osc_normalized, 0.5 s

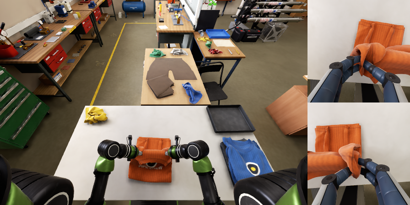R 298 -116 213, 17 1 -99, 0 -100 -1, 0, tips 0 -10 144, 12 3 146, -12 1 146. L 299 122 212, 17 1 -99, 0 -100 -1, 1, tips 0 16 144, 12 -1 146, -12 -1 146. Base. Head 0 52. Camera 106 0 954, 62 0 -78, 0 -100 0

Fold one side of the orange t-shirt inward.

[0.000, 0.000, 0.000, 0.000, 0.000, 0.000, 0.99, 0.000, 0.000, 0.000, 0.000, 0.000, 0.000, 0.000, 0.000, 0.000, 0.000, 0.000, 0.000, 0.000, 0.000, 0.000, 1.00, 0.000, 0.000, 0.000, 0.000, 0.000, 0.000, 0.000, 0.000, 0.000, 0.000, 0.000, 0.000, 0.000, 0.000]
